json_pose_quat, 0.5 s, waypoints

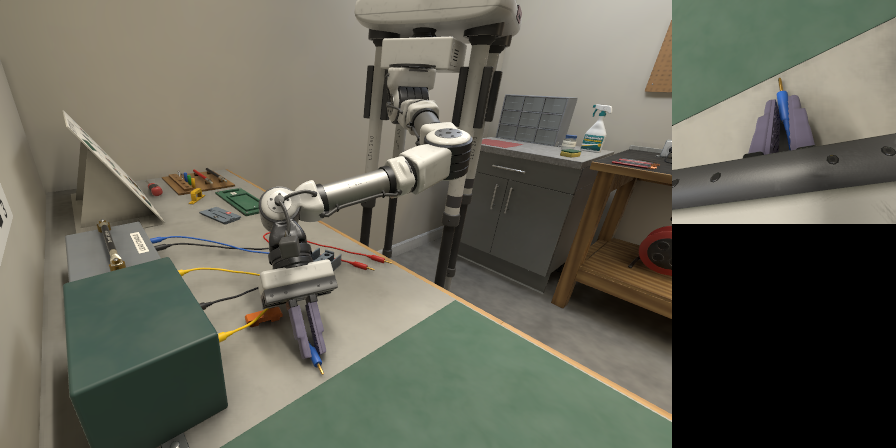R 928 131 16, 42 59 -69, 81 -58 0, 12. Base. Camera 1231 335 372, -80 -45 -40, -51 86 3
{"arm": {"position": [0.928, 0.131, 0.016], "rotation": [0.180, -0.818, -0.420, -0.350], "gripper": 0.012}, "base": [0.000, 0.000, 0.000]}

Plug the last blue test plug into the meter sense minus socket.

{"arm": {"position": [0.929, 0.125, 0.052], "rotation": [0.162, -0.837, -0.385, -0.354], "gripper": 0.000}}
